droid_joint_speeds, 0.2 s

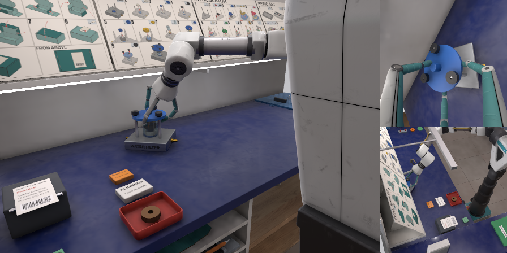R joints 73 40 -78 87 -136 63 54, 755 -156 117, 67 0 -75, -75 0 -67, 68, tips 0 -41 199, 33 22 199, -34 23 199. Torso joints 452. Base. Camera -56 272 408, 75 -56 -35, -60 -80 -2

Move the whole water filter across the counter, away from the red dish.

[0.01, 0.17, 0.02, 0.44, -0.03, 0.25, 0.22, 0.37, 0.000, -0.089, -0.001, 0.076, 0.032, 0.001, -0.076, 0.034, 0.001, 0.000, 0.000, 0.000, 0.00]
